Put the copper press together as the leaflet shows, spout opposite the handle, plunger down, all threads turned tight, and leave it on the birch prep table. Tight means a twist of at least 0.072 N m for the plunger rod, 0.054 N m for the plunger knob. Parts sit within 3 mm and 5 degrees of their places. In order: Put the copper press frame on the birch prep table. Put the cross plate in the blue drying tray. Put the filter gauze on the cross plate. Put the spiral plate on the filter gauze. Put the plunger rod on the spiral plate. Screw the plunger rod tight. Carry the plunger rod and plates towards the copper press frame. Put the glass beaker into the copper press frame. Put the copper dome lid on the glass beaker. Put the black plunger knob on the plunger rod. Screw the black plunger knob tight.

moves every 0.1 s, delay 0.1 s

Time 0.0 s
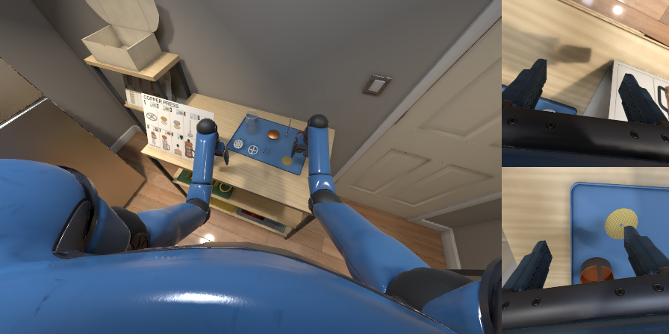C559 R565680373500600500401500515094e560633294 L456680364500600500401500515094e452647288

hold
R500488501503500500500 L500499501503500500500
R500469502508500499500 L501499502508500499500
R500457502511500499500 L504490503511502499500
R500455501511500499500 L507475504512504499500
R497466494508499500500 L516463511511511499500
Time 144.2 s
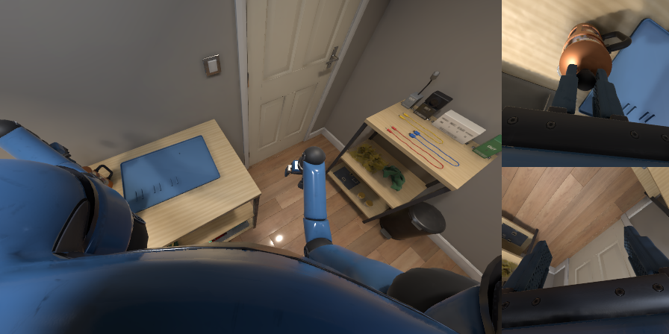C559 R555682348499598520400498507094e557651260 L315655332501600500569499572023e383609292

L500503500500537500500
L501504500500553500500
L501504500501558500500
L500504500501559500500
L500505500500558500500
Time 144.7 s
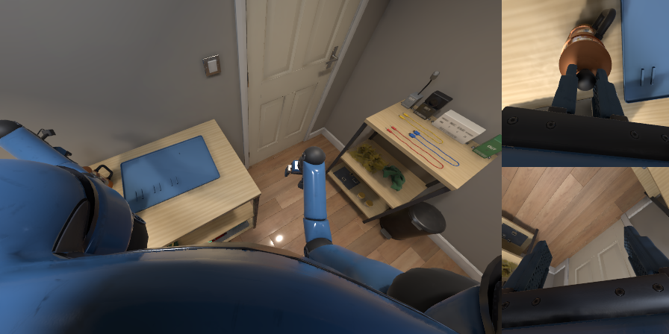C559 R555683348499598521400498507094e557651260 L315655332500600500599500488023e383609292

L500505500500558500500
L500505500500559499500
L500505500500559499500
L500505500500559500500
L500505500500559500500
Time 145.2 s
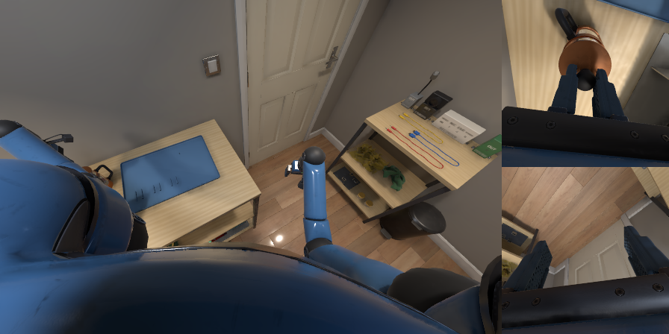C559 R555683348499598521400498507094e557651260 L315655332500600500533500406023e383609292

L500505500500559499500
L500505500500558499500
L500505500501558499500
L500505500501559499500
L500505500500559499500
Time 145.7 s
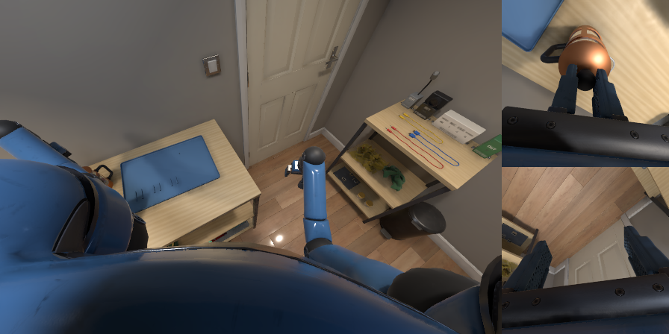C559 R555682348499598521400498507094e557651260 L315655332500600500430500429023e383609292

L500505501500559500500
L500505501500559499500
L500505500500558499500
L500505500500558499500
L501505500500559499500
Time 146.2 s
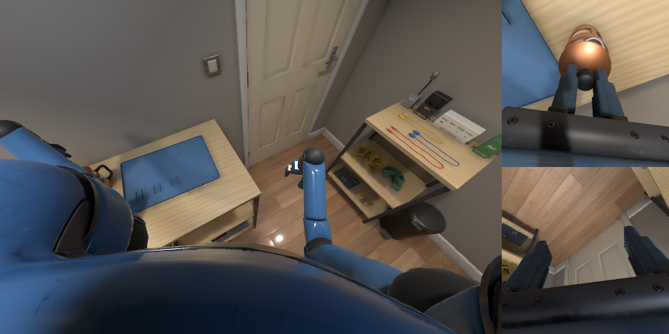C559 R555682348499598521400498507094e556651260 L315655332500600500405500531023e383609292

L501505500500559499500
L501505500500559499500
L501505500500559499500
L500505500500559499500
L500505500500559499500
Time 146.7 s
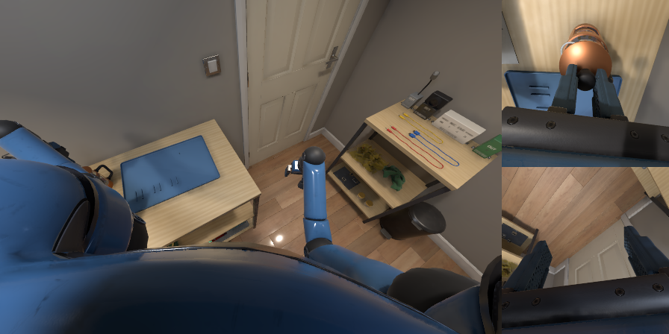C559 R555682348499598521400498507094e557651260 L315655332500600500487500599023e383609292

L501505500500545500500
L501505500500522500500
hold
hold
L500505500500500499512
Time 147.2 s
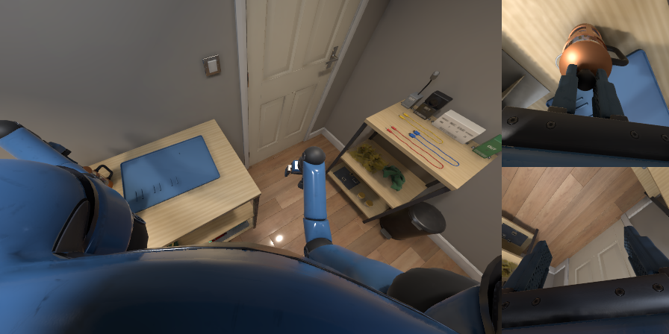C559 R555682348499598521400498507094e557651260 L315655332500600500528500596023e383610292

hold
hold
hold
L500499500500496500500
L501496499499476500500
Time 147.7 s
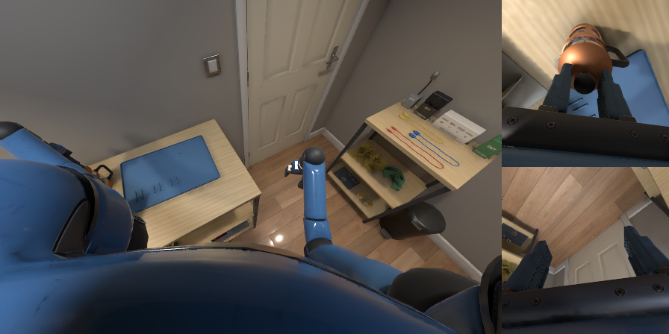C559 R555682348499598520400498507094e557651260 L315656332501600500526500597035e383610292

L501495499499456500500
L500496500500448501500
L500499500500446501500
L500500500500445500500
L500500500500445499500
